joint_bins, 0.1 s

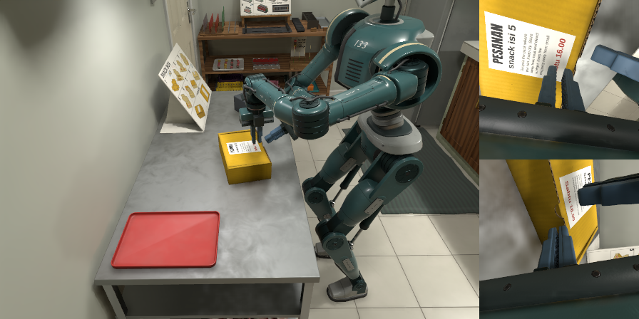R joints 35 17 -85 121 -21 -96 -12, 391 14 875, 85 9 -52, 52 4 85, 3. L joints 82 24 -91 98 83 -86 -9, 441 55 902, -1 -1 -100, -99 -13 1, 9. Torso joints 397. Base. Camera 551 1046 1533, -4 -81 -58, -100 7 -4

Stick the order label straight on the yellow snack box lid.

130 139 137 140 140 127 129 73 130 140 130 137 130 126 132 87 129 128 128 128
